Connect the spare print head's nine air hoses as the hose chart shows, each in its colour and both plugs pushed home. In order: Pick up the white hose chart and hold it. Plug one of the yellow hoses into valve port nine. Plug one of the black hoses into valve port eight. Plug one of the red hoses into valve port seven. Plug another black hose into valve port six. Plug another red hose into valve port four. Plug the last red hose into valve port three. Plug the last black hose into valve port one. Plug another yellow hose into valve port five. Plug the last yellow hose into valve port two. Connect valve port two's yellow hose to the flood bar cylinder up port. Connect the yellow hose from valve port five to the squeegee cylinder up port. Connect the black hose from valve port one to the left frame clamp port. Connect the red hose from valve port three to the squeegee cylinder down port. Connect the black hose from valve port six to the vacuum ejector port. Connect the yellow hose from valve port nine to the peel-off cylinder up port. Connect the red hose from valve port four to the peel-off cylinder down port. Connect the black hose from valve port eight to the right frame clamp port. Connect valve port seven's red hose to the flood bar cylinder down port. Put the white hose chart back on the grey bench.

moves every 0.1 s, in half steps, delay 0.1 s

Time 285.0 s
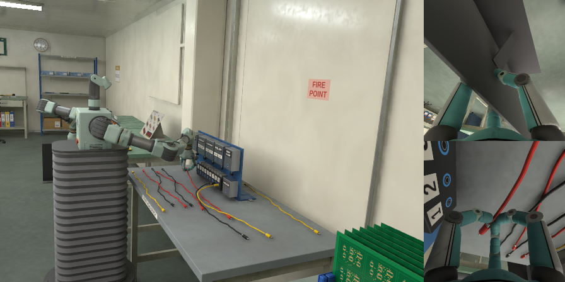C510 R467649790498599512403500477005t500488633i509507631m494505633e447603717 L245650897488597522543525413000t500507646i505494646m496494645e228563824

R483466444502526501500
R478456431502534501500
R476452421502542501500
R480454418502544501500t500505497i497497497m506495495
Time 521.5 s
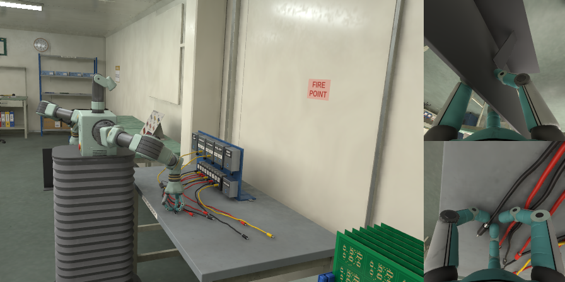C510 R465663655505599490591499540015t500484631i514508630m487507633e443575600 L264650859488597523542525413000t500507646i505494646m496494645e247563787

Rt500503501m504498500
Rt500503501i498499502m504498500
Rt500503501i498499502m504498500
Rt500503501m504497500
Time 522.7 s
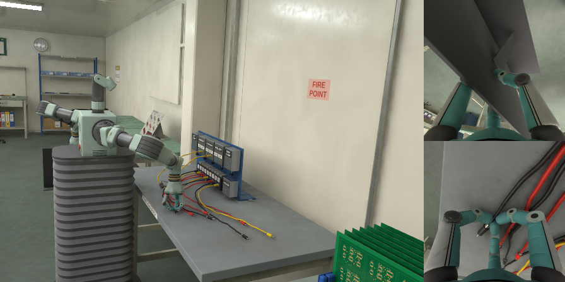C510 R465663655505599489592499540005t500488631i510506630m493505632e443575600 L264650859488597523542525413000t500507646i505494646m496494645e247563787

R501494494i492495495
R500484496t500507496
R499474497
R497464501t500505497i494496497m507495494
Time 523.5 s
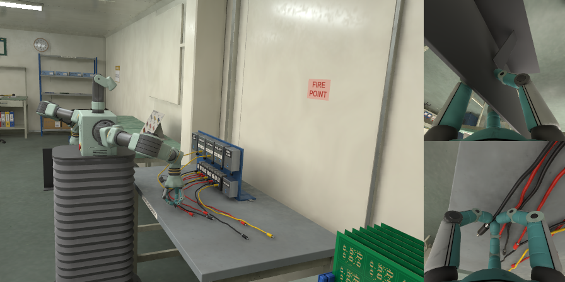C510 R464654655505599489591500540006t500488633i510507632m493505633e441573599 L264650859488597523542525413000t500507646i505494646m496494645e247563787

hold
R498488499
hold
hold
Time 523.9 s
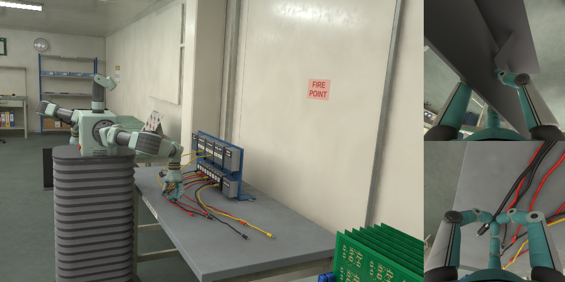C510 R464649657505599489592500540006t500488632i510507632m493505633e441571599 L264650859488597523542525413000t500507646i505494646m496494645e247563787

R497480503500492500500
R493458510500484500500
R488434521500472500500
R486418527502464501500
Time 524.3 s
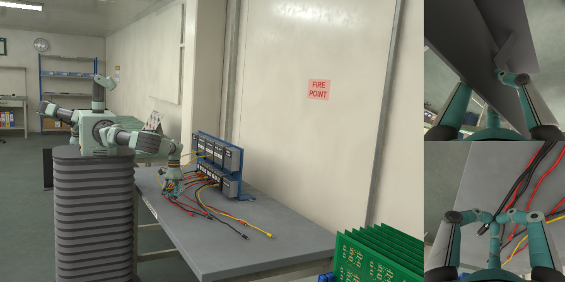C510 R463645658506599489589500545006t500488632i510507632m493505633e441570599 L265650859488597523542525413000t500507646i505494646m496494645e247563787

R484408530500458500500
R484402530500456500500i496497497
R484402530500456500500t500505497i495496497m506495495
R484402530499456502500t500506496i494495496m507495494
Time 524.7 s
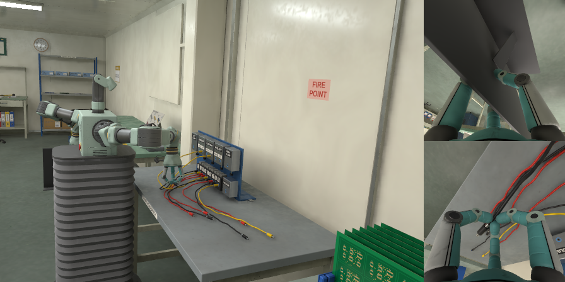C510 R461629664509599491575499566006t500488632i510507632m493505633e442564600 L264650859488597523542525413000t500507646i505494646m496494645e247563787

R484402532499458502500t500507496i493495495m508494493
R484402532499458502500t500506496i494496495m507495494
R484402530500458500500t500504498i497497498m505496497
R483406528502458501500
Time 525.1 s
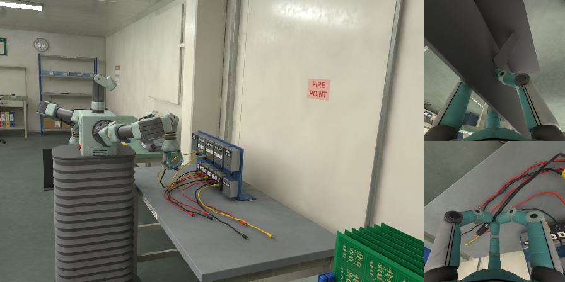C510 R458613670510599493556500583005t500488632i509507632m493505632e443555604 L265650859488597523542525413000t500507646i505494646m496494645e247563787

R486418522502464501500
R487434518499472502500
R493458510499482502500t500505497i496496497
hold
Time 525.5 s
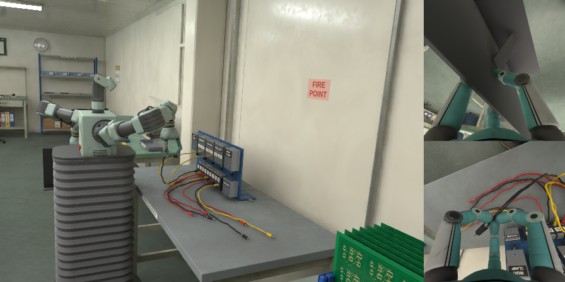C510 R455599674511599495538500592005t500488633i510507632m494504633e443547607 L264650859488597523542525413000t500507646i505494646m496494645e247563787

hold
hold
hold
hold
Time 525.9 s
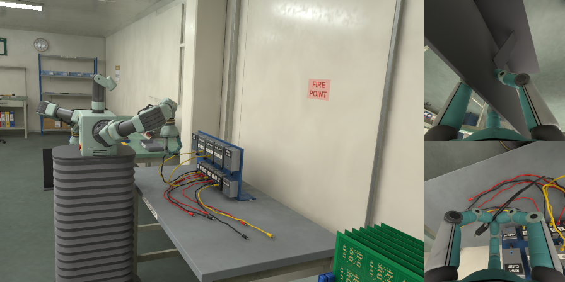C510 R455598675511599496536500593005t500488633i510507632m493504633e443546608 L265650859488597523542525413000t500507646i505494646m496494645e247563787

B500504500
B499514501
B497528502
B496541503
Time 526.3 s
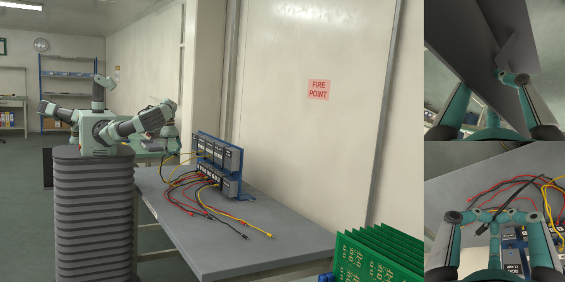C510 R455598677510599496536500593005t500488633i510507632m493504633e442545610 L263649861488597523542526413000t500507646i505494646m496494645e246563789

B496549504
B495552505
B495548504
B497540503
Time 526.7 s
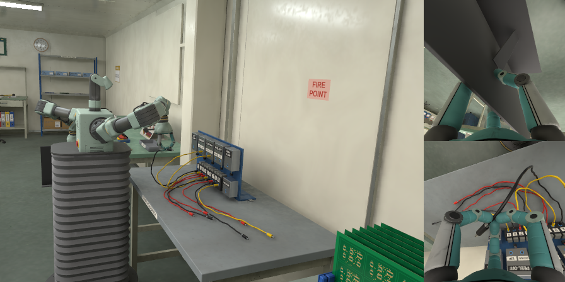C510 R442597702511599495534501594005t500488633i510507632m493504633e431545633 L248651883488597522543525413000t500507646i505494646m496494645e232563810

B498527502
B499512501
hold
hold
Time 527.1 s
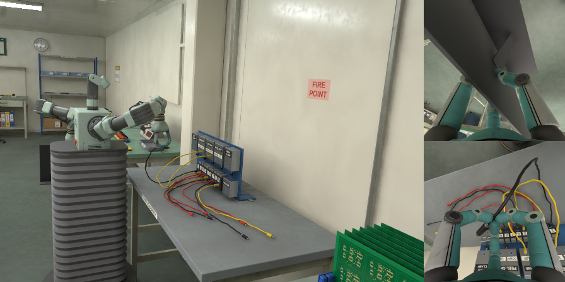C510 R439598708511599496534500594005t500488633i510507632m493504633e428547639 L244650888488597522544525414000t500507647i505494646m496494645e228562815

hold
hold
hold
hold
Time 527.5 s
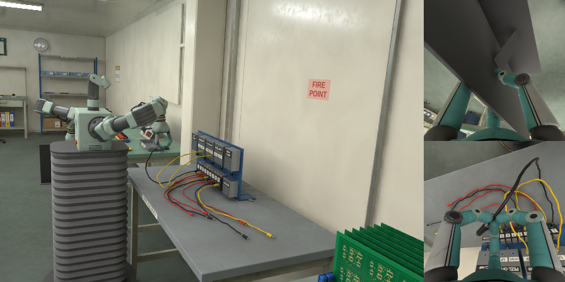C510 R439598707511599496534500594005t500488633i510507632m493504633e428545639 L245650888488597522544525414000t500507647i505494646m496494645e229563815

hold
hold
hold
hold
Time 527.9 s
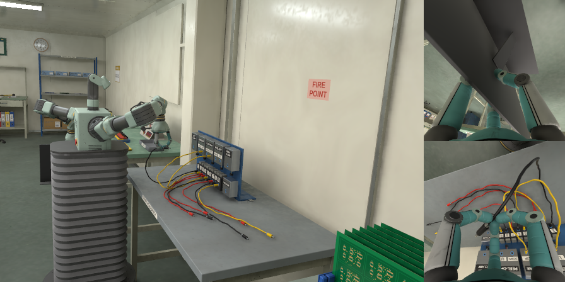C510 R439598707511599496534500594005t500488633i510507632m493504633e428546639 L245650888488597522544526414000t500507647i505494646m496494645e229563815

hold
hold
hold
hold
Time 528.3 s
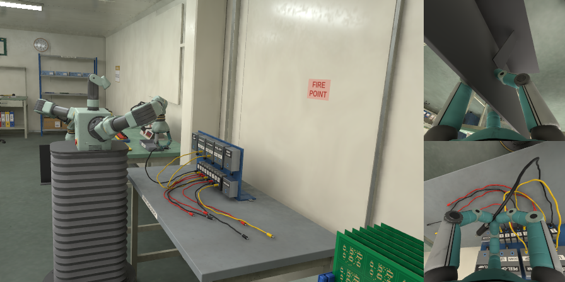C510 R439598707511599496534500594005t500488633i510507632m493504633e428545640 L245650888488597522544525414000t500507647i505494646m496494645e229563815

hold
hold
hold
L500490496
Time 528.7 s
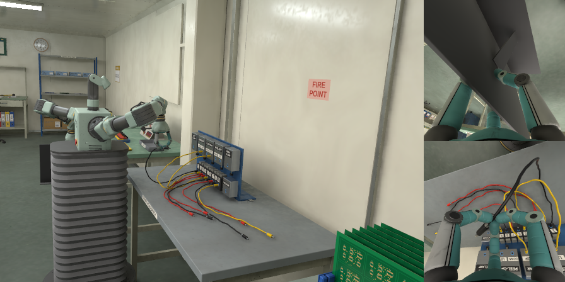C510 R439598707511599496534500594005t500488633i510507632m493504633e428546639 L245650888488597522544525414000t500507647i505494646m496494645e229563815

hold
hold
hold
hold
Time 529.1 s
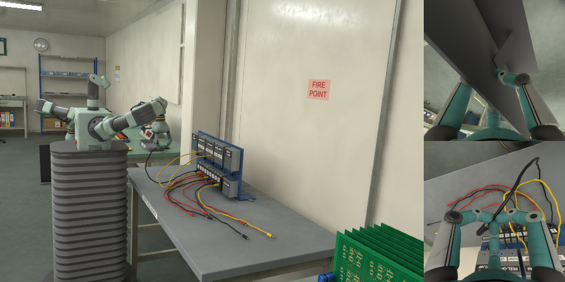C510 R439598707511599496534500594005t500488633i510507632m493504633e428545639 L245650888488597522544525414000t500507647i505494646m496494645e229563815

hold
hold
hold
hold
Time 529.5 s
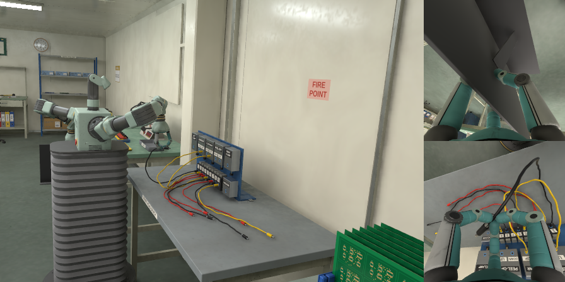C510 R439598707511599496534500594005t500488633i510507632m493504633e428546639 L245650888488597522544525414000t500507647i505494646m496494645e229563815

hold
hold
hold
hold
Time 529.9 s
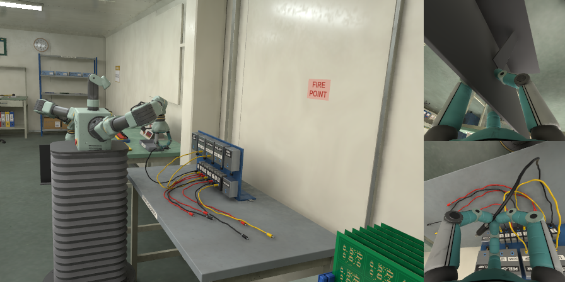C510 R439598707511599496534500594005t500488633i510507632m493504633e428546639 L245650888488597522544525414000t500507647i505494646m496494645e229563815

hold
hold
hold
hold
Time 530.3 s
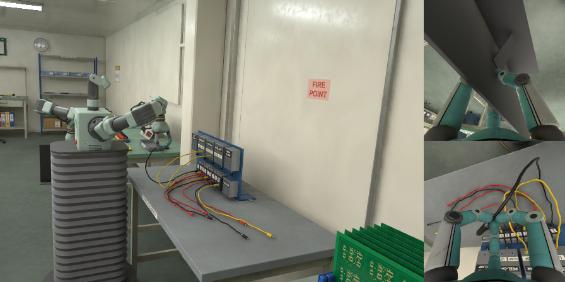C510 R439598707511599496534500594005t500488633i510507632m493504633e428546639 L245650888488597522544525414000t500507647i505494646m496494645e229563815

hold
hold
hold
hold
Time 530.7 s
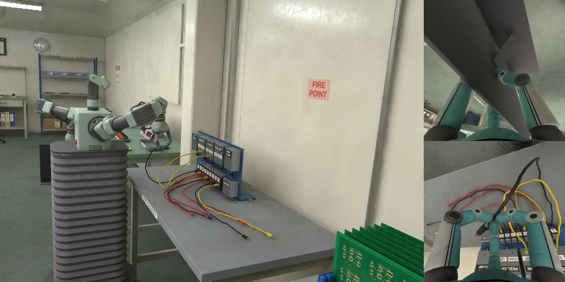C510 R439598707511599496534500594005t500488633i510507632m493504633e428546639 L245650888488597522544525414000t500507647i505494646m496494645e229563815

hold
hold
hold
hold
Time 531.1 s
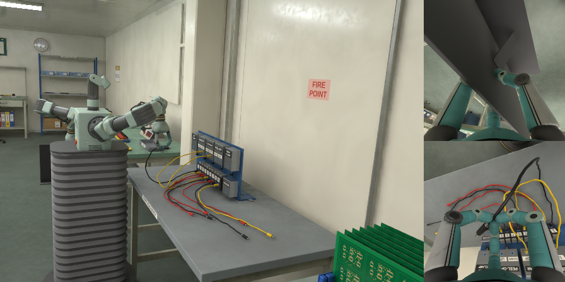C510 R439598707511599496534500594005t500488633i510507632m493504633e428546639 L245650888488597522544525414000t500507647i505494646m496494645e229563815

hold
hold
hold
hold
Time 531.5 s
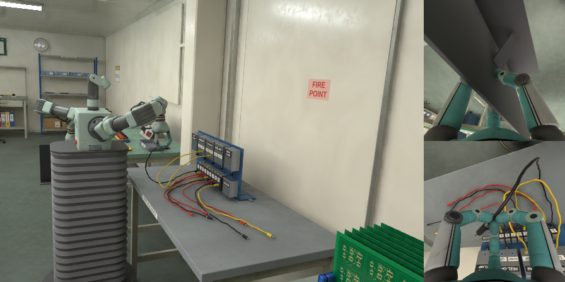C510 R439598707511599496534500594005t500488633i510507632m493504633e428546639 L245650888488597522544525414000t500507647i505494646m496494645e229563815

hold
hold
hold
hold
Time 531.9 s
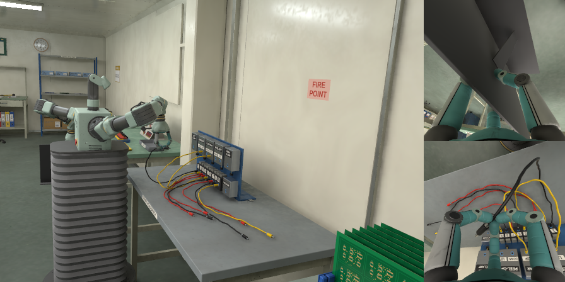C510 R439598707511599496534500594005t500488633i510507632m493504633e428546639 L245650888488597522544525414000t500507647i505494646m496494645e229563815

hold
hold
hold
hold
hold
